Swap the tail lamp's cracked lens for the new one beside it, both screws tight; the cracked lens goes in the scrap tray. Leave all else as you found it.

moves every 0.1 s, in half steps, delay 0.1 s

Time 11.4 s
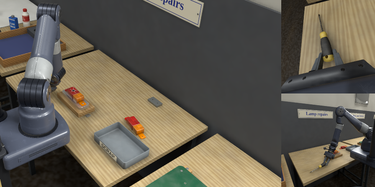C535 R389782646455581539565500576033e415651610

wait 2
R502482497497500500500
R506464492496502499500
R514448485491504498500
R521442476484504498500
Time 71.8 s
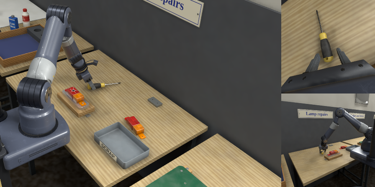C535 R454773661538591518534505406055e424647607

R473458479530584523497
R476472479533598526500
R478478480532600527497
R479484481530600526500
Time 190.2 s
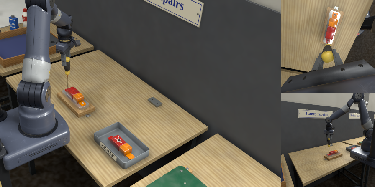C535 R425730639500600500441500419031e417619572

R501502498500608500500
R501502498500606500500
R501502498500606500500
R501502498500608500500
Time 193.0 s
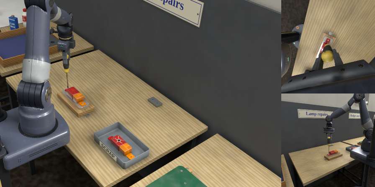C535 R427724637500600500504500600031e417617568

R521462466500396500500
R523474464500392500500
R523484464500394500500
R523486464500392500500
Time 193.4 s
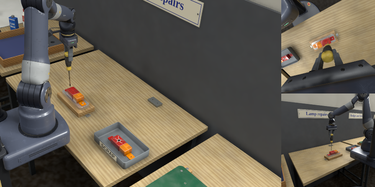C535 R432717629500600500424500565031e417615559

R523490464500392497500
R523492467501392498500
R521496466500390500500
R524496466498390499500
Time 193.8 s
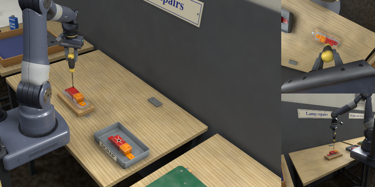C535 R436716623500600500400500499031e417613553

R523498464500390497500
R523498464501392498500
R523500464500392500500
R523502467498394499500
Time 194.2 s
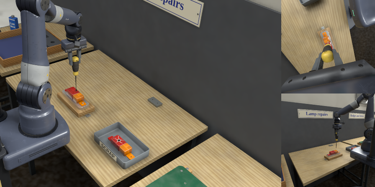C535 R442716614500600500440500420031e417612548

R523506467498392499500
R521510466501394498500
R520524468501398498500
R519534472500410500500
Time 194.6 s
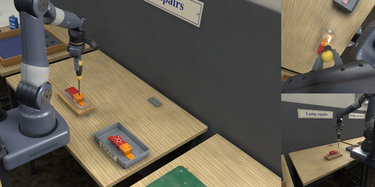C535 R445719608500600501506500400031e417612545

R514532483500444500500
R506526492500476500500
R501514496
hold
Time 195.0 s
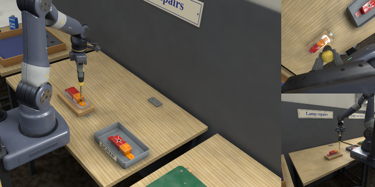C535 R447725606500600500531500405031e418612547

hold
R500498500
hold
hold
hold
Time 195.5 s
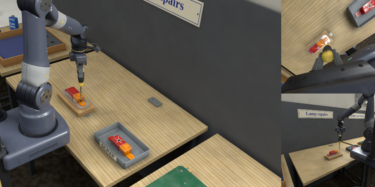C535 R447725606500600500531500405031e418612547

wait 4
R502500501501486498500
R506504505501470498500
R510508510500446500500
R512510514500428500500
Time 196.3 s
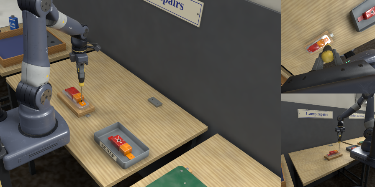C535 R448726607500600500552500415031e419613549

R510514513498436499500
R507516508501458498500
R502512504501480498500
R501508498500502500500
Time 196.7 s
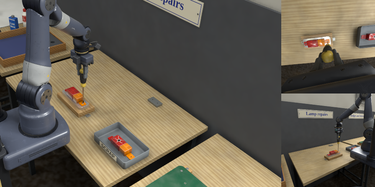C535 R449729609500600500578500437031e421614553

R501504498500546500500
R500504497500590500500
R500504497500608500500
R500504497500612500500
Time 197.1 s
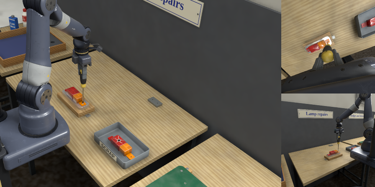C535 R449729609500600500535500406031e421614554

R500504497500614500500
R498504499500614500500
R498504499500612500500
R500504500500614500500
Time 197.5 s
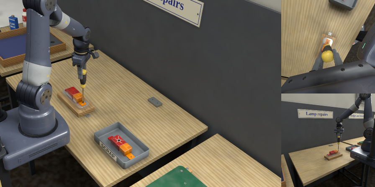C535 R449729609500600500454500411031e421614554

R500504500502614501500
R501504498503614500500
R500504500501614498500
R500504500500614500500
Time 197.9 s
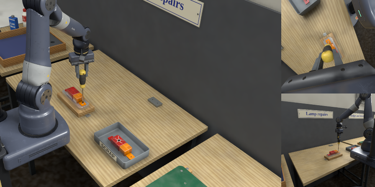C535 R449729609500600500403500475031e421614554

R502502501500614500500
R501502498502612501500
R501502498503610500500
R501502498501610498500
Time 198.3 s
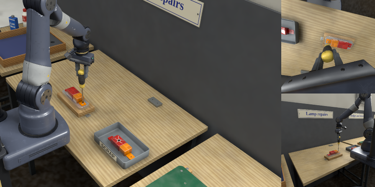C535 R449729610500600500416500555031e421614554

R503502500500614500500
R503502500500614500500
R501502498500612500500
R501502498501612498500
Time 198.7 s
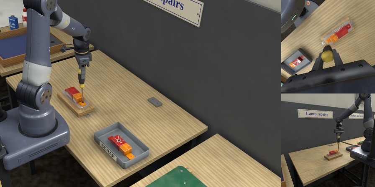C535 R449729610500600500496500600031e421614554

R501502498501612498500
R502502497502612501500
R502502497502614501500
R501502498500614500500
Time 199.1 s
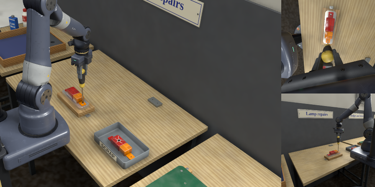C535 R449729610500600500563500577031e422614554

R501502498500614500500
R502502497500612500500
R501502496503614500500
R500502497501604498500
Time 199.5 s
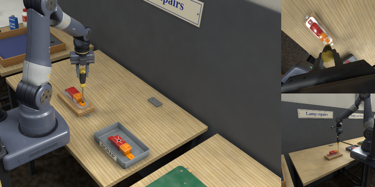C535 R450729609500600500600500494031e422614554

R500502497500566500500
R501502498500524500500
hold
hold
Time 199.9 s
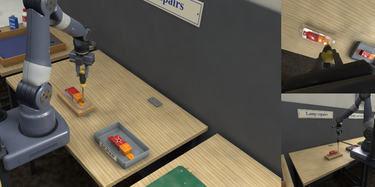C535 R450729610500600500597500475031e421614554

R501492498
R501484498501494498500
R500486497501452498500
R498494499500408500500
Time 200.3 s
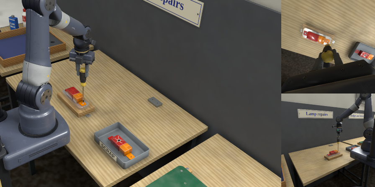C535 R450727610501600501599499490031e421613552

R500500500498388499500
R500500500498386499500
R498498499500386500500
R498498499500386500500
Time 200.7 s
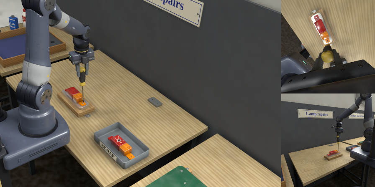C535 R449727610501600500565499576031e421613552

R500500497500384500500
R500500497500384500500
R500498500498384499500
R500498500498384499500
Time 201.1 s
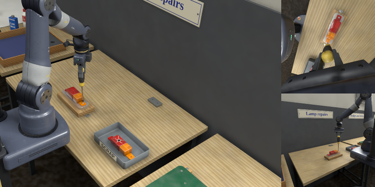C535 R449727610501600500494500600031e421613552

R500500497500382500500
R500500497500382500500
R500498497500386500500
R500498497500386500500
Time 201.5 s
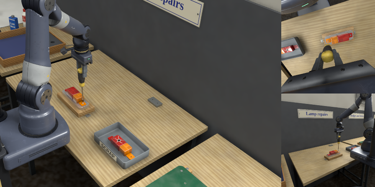C535 R449727610500600500419500558031e421613552

R500498497500386500500
R500500497500384497500
R501500498500382497500
R502498497500384500500
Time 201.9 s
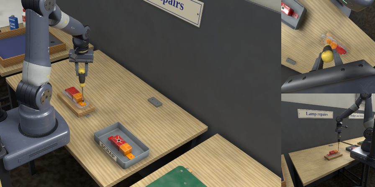C535 R449727610501600500403501475031e420613552

R502498497500384500500
R501498498500384500500
R500498497498384499500
R501500498501392498500
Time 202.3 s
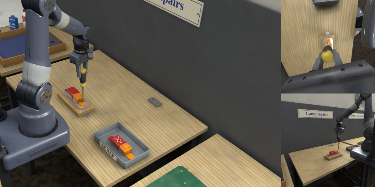C535 R449727609500600500457500410031e421613552

R501500498501432498500
R501498498500476500500
hold
R501500498500500500500
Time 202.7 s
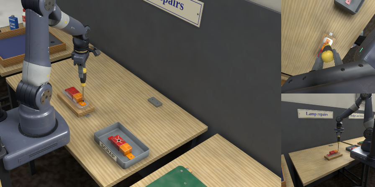C535 R449727609500600500487500401031e421613552

hold
R501508496
R501516496500508500500
R500512497499546502500
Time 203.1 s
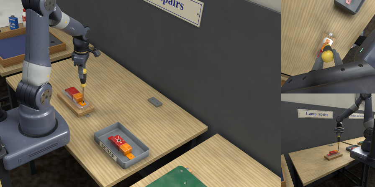C535 R449729609501600500484500401031e421613553

R500504497499588502500
R500502497500608500500
R500504497500612500500
R498502499500614500500
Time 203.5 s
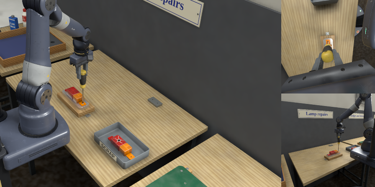C535 R449729609500600500421500438031e421614553

R498502499499610502500
R500502500499610502500
R500502500500604500500
R498494499500566500500
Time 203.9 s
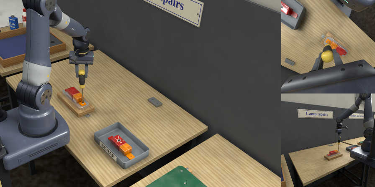C535 R449729609500600500401500514031e421614553

R500486497500516500500
R501486498500458500500
R501492498500412500500
R502498497500392500500
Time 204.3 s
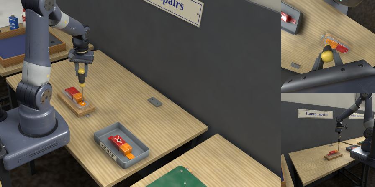C535 R449727609500600500402500481031e420613552

R502500497500388500500
R502500497500388500500
R502498497501390498500
R503498500501390498500
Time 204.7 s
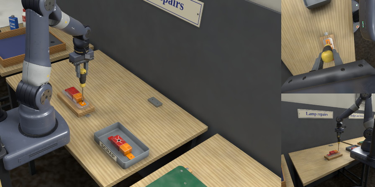C535 R449728609500600500450500414031e421613552

R503498500500398500500
R501500498500436500500
R501500498501478498500
hold
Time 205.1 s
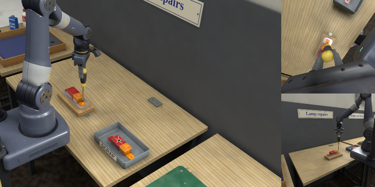C535 R450728609500600500486500401031e421613552

R500498497500500500500
R500500497
R501508498
R501516498499506502500
R501512498499548502500
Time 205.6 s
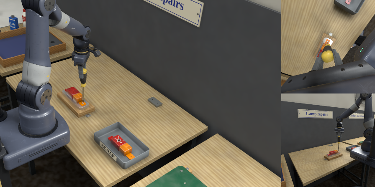C535 R450729609500600500486500401031e421614553

R500504497500592500500
R497502498500612500500
R497502498500616500500
R498502499499616502500
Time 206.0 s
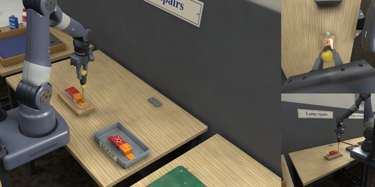C535 R449730609500600500427500431031e421614553

R498502499499618502500
R498502499499618502500
R498502499499616502500
R497502500499618502500
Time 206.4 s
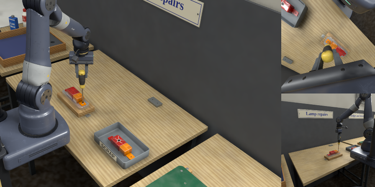C535 R449730609500600500401500511031e421614553

R497504500499618502500
R500504500499616502500
R500504500499618502500
R500504500499618502500
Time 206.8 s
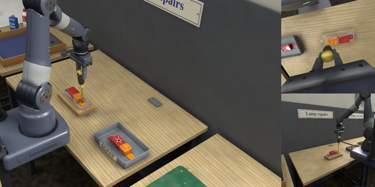C535 R449730610500600500446500584031e421614554

R500504500499618502500
R500504500499616502500
R501504498500616500500
R501504498500616500500
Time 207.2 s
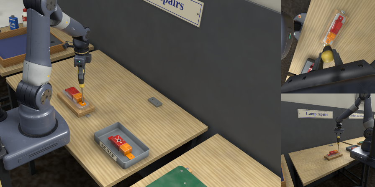C535 R449730610500600500530500595031e421614554

R503504500499618502500
R504504498499616502500
R502504497500616500500
R501504496500614500500
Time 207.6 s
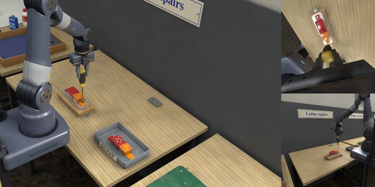C535 R450730610500600500593500537031e422614555

R501502496500610500500
R501494496500570500500
R500486497500516500500
R500486500500456500500
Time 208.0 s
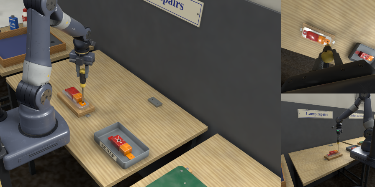C535 R450729610500600500597500476031e421614553

R500494500500408500500
R498498499500388500500
R497500500502386501500
R497498500502384501500
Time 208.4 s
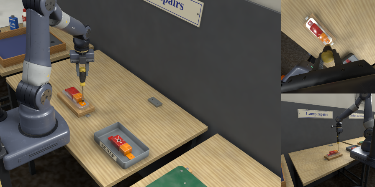C535 R449728610500600500591500542031e421614553

R497498498500386500500
R498498496500384500500
R498500496500384500500
R498500496500386500500
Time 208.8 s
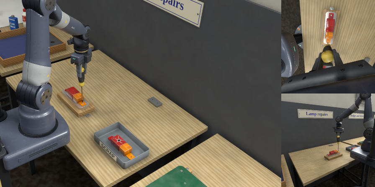C535 R449728610500600500526500597031e421613553

R498500496500384500500
R501498496500386500500
R501498496500382500500
R501498496500384500500
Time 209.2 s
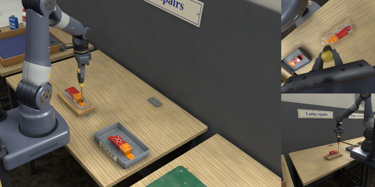C535 R448728610500600499442500581031e421613553

R501500496500384500500
R504500495502386501500
R504500495502386501500
R502498497501384498500
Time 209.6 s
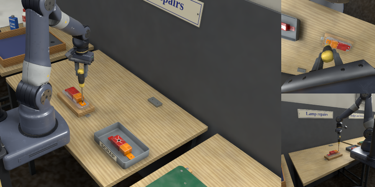C535 R449728609499600500400499507031e421613552

R502498497501384498500
R504498498500382500500
R503498500500384500500
R503500500501384498500
